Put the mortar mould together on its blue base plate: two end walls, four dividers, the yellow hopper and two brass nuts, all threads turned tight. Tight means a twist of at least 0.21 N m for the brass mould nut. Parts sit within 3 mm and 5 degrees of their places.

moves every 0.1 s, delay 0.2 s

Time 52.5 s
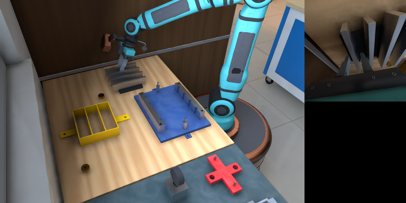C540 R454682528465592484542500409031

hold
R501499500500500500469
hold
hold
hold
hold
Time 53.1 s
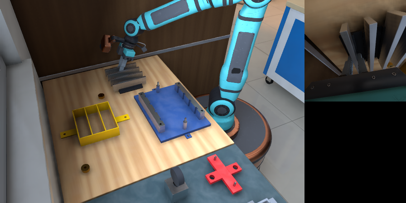C540 R454683528465592483542500409012

hold
R501487500
R502475499
R504459497
R509450493
R519448482500500501500
R529453471
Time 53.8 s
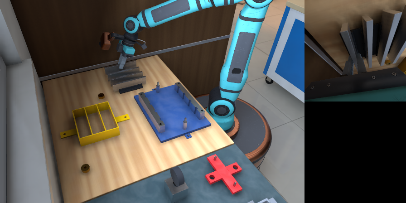C540 R455675528465592484542500409012

R539464461500500502500
R544476456
R547486453499500501500
R548491452499500501500
R549495452499500501500
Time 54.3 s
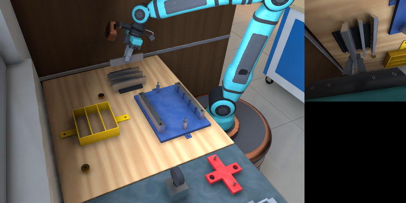C540 R468660514464592484541501409012

R549497452
R549498452499500501500
R548500452498500501500
R548502452
R546505453
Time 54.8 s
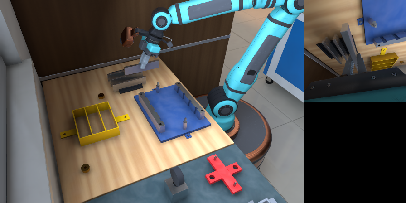C540 R488659494462591484541501409012

R542510458499499501500
R536514465
R525519476
R515520485
R507515493
